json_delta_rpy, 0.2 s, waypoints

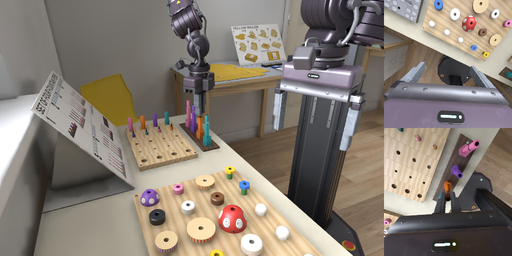R 288 -272 829, 0 0 -100, -99 -14 0, 11. L 419 143 928, 0 0 -100, 0 -100 0, 110. Camera 856 304 1133, -61 -67 -42, -73 69 -3

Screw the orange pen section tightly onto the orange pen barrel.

{"right": {"position": {"x": -0.2, "y": -0.6, "z": -2.6}, "rotation": {"roll": 0.1, "pitch": 0.1, "yaw": 0.0}, "grip": 0.00}, "left": {"position": {"x": 0.3, "y": -0.2, "z": -0.2}, "rotation": {"roll": 0.0, "pitch": 0.1, "yaw": 0.1}}}
